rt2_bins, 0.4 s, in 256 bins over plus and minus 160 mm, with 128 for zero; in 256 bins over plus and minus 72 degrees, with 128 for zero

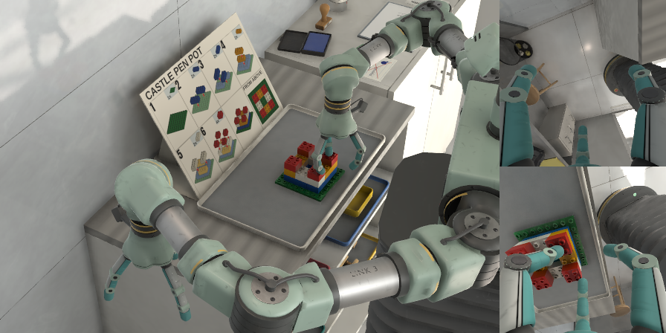R 372 -295 887, -4 8 -100, -52 85 9, 69, tips 0 -41 145, 38 22 146, -38 22 146. L 551 330 1058, 0 0 -100, 0 -100 0, 142, tips 0 82 147, 71 -41 147, -71 -41 147. Base. Camera 88 1199 2171, 24 -72 -65, -95 -31 0

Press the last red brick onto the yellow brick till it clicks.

0 128 130 144 128 128 128 121 128 126 129 128 128 128 128 128 128 129 128 128 128 128 128 0 128 128 128 128 128 128 128 128 128 128 128 128
